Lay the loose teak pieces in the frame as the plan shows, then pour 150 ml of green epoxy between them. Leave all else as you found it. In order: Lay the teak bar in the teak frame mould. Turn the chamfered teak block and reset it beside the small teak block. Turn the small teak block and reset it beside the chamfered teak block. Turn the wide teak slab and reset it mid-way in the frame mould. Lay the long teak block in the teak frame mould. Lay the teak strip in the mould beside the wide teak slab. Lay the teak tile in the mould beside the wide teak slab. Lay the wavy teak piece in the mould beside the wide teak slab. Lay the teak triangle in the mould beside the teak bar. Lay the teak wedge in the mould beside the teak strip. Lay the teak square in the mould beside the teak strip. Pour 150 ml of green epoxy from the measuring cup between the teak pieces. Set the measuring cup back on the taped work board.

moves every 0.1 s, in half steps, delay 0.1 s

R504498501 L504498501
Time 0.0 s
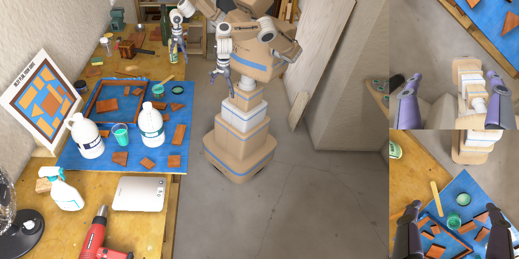C546 R474708604500600500565500424126t500426646i500574647e496635657 L531705520500600500435500576126t500575646i500426647e581642548

R504492501e495502491 L504494501e504490501
R504478501e487498488 L505480504e511470500
R503462503e484486487 L505462504e506462502
R503450503e494472487 L504448501e493464506
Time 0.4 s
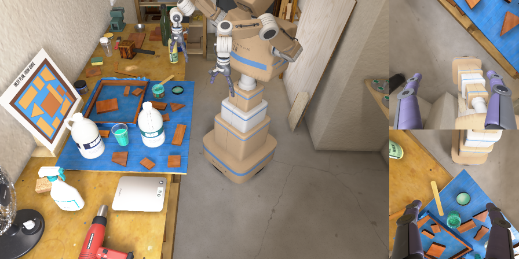C546 R474703604500600500565500424126t500426646i500574647e494634656 L531700520500600500435500576126t500575646i500426647e583636549

R501444503e505460487 L504444501e484468507
R504446501e507456488 L504446501e485468505
R504454501e504458491 L503454503e486468503
R504470501e496468494 L503472503e488474497
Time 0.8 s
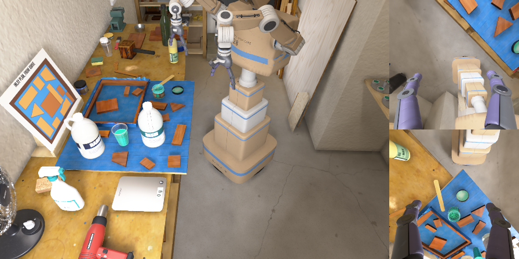C546 R474692604500600500565500424126t500426646i500574647e494624655 L531689520499600500435499576126t500575646i500426647e581628550

L504486501
hold
hold
hold
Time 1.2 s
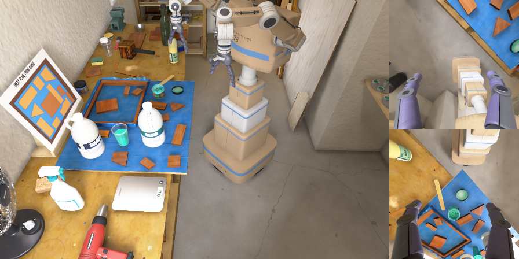C546 R474691604500600500565500424126t500426646i500574647e494622656 L531688520500600501435500576126t500575646i500426647e580626549

hold
hold
B503504507
B508512518
B513522532
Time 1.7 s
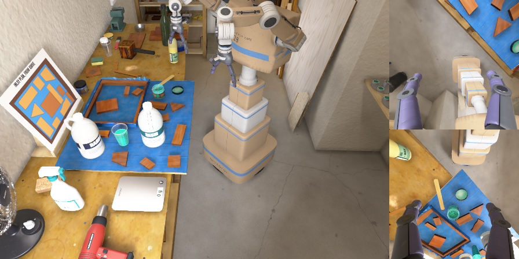C546 R474691600500600500567500425126t500426646i500574647e494622651 L534687518500600500434500575126t500575646i500426647e583626547

B518530544
B523538555
B526544563
B528548569
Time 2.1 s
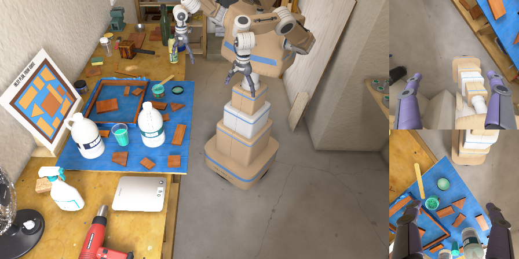C546 R485691564500600500577500436126t500426646i500574647e496622618 L556688492500600501423500564126t500575646i500426647e600626529

B530552576
B530553577
B530553576
R503496503 B530551574
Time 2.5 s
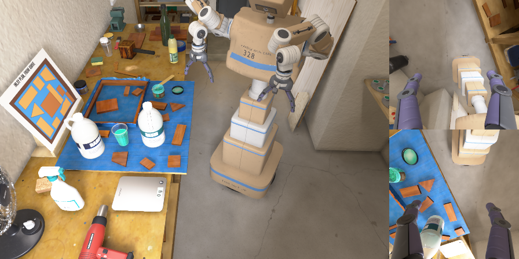C546 R509691518500600500590500455126t500426646i500574647e508622574 L595688463500600501411500545126t500575646i500426647e629625510

B528547569
B524542561
R499498508 B521536552
B516527540
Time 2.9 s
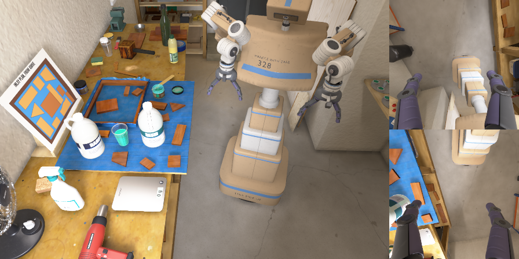C546 R537691484500600501596501473126t500426646i500574647e525622539 L632688446499600501404499528126t500575646i500426647e656625499

B511519527
B506510515
hold
hold
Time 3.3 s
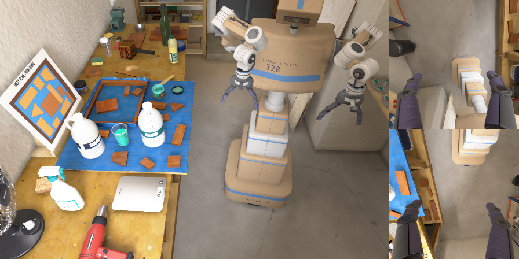C546 R546690476500600500598500478126t500426646i500574647e530622530 L642688444499600500403499522126t500575646i500426647e664625497

hold
hold
hold
hold
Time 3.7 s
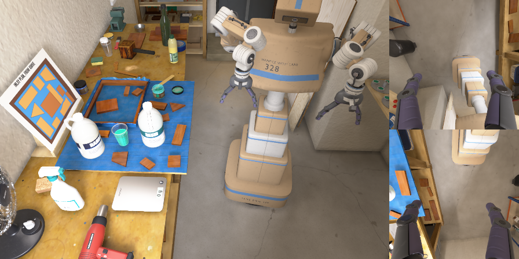C546 R545691477500600500598500478126t500426646i500574647e531622530 L642688444500600500403500522126t500575646i500426647e664626497

R504504506501498496500
R510512508503496493500
R516520509503496486500
R522526511506494481500
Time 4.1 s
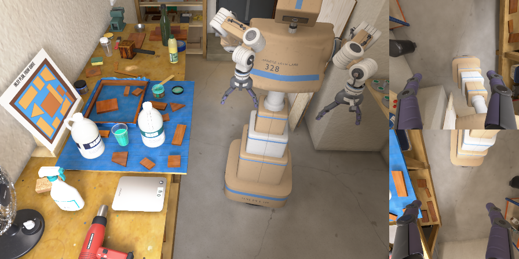C546 R547693477505600502598495480126t500426646i500574647e528624529 L641688444500600500403500522126t500575646i500426647e664626497

R525532512508492475500
R530534516508492469500
R535536520506492464500e439558486
R535530520506494459500e433566490
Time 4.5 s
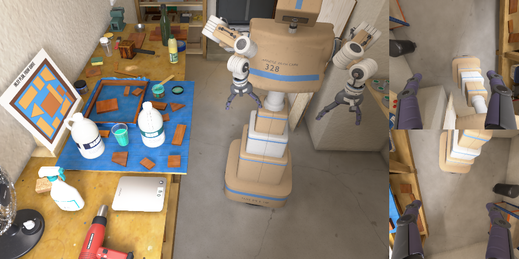C546 R554701480526596508596475485126t500426646i500574647e517632527 L641688444500600500403500522126t500575646i500426647e664626497

R532524522505496457500e432572498
R530516523502498451500e425580509
R523508522499502450500e425584521
R511498520497506449500e423588536 L502498505
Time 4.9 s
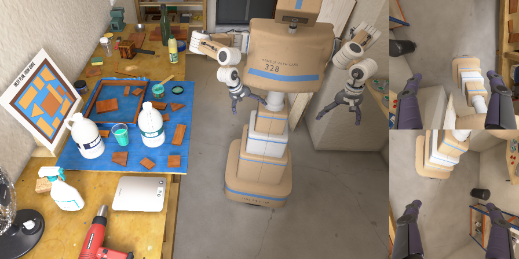C546 R561705484557582510582445486126t500426646i500574647e501649530 L641688444500600500403500522126t500575646i500426647e664626497

R495490517492512449500e423592551
R476482516489518452500e425590569
R457478517487524456500e431584586
R441474519484528464500e443574600
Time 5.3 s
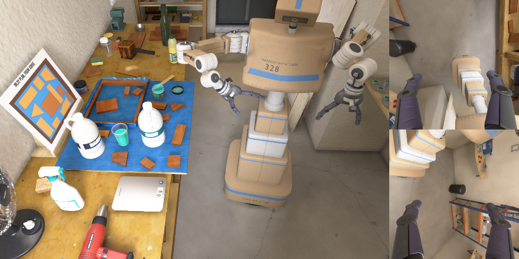C546 R558702486579561499560422483126t500426646i500574647e488663540 L641688444500600500403500522126t500575646i500426647e663626497

R424472523481532473500e452558614
R412470531479536483500e460536631
R406470542481536493500e474514634
R408474547488536504500e489490629
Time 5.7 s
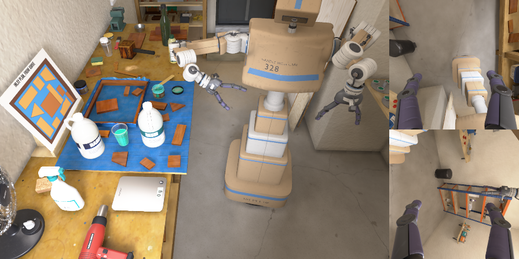C546 R541696491584545470542411483126t500426646i500574647e477675565 L641688444500600500403500522126t500575646i500426647e664626497

R414484547499538513500
R419496545513540516500e512452600
R426510539527544513500e518440574
R431526533541546510500e516436545
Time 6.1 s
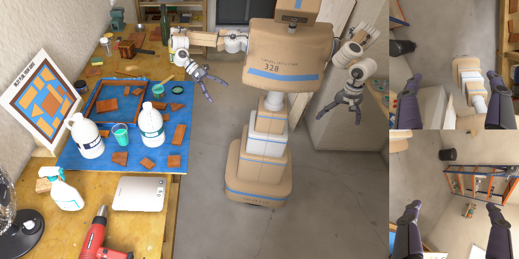C546 R520695501565555448541417463126t500426646i500574647e478665595 L641688444500600500403500522126t500575646i500426647e663626497

R432534529547550506500e517436522
R433536527552552506500e516436504
R443534524550550505500e515436489
R451532521546548508500e516434476
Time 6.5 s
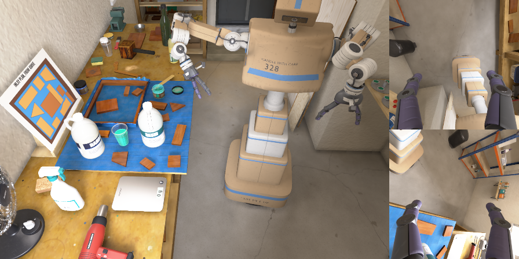C546 R505703507544576452523439424126t500426646i500574647e482651598 L641688444500600500403500522126t500575646i500426647e663626497

R459528516543546511500e517434464
R470526511540542512500
R480524507536538512500
R486524503533534513500
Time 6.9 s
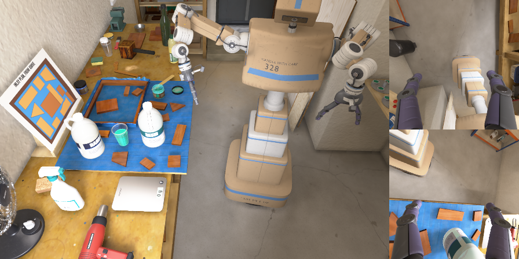C546 R497710509525591467499466406126t500426646i500574647e485638589 L641688444500600500403500522126t500575646i500426647e663626497

R494524498529528514500e517464431
R504524495525524512500e514476428
R509526493522522511500e515482431
R515528491519520512500e516486429
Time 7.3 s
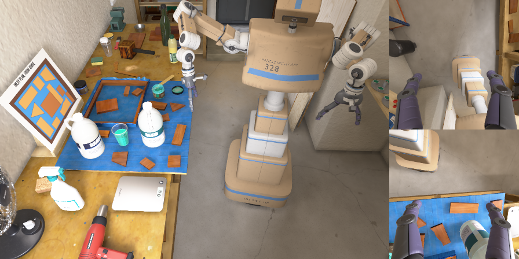C546 R496716508511598483483485403126t500426646i500574647e489631575 L641688444500600500403500522126t500575646i500426647e663626497

R519526490517516511500e514494432
R523526492516514509500e515500437
R522526494513512505500e514504443
R524524494509508504500e511506451
